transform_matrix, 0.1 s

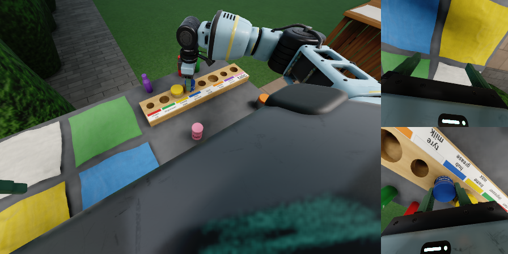R 573 -273 866, 0 0 -100, -76 65 0, 48. L 379 331 984, 0 0 -100, 1 100 0, 110. Base. Head -31 61. Camera 173 -34 1285, 42 -25 -87, -52 -85 0
right matrix: -0.652 -0.758 -0.003 0.573 -0.758 0.652 0.001 -0.273 0.001 0.003 -1.000 0.866; gripper: 0.048
left matrix: -1.000 0.005 0.004 0.379 0.005 1.000 0.001 0.331 -0.004 0.001 -1.000 0.984; gripper: 0.110
base: 0.000 0.000 0.000
head: -0.546 1.061

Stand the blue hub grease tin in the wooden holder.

right matrix: -0.653 -0.758 -0.002 0.573 -0.758 0.653 0.001 -0.273 0.001 0.002 -1.000 0.861; gripper: 0.041
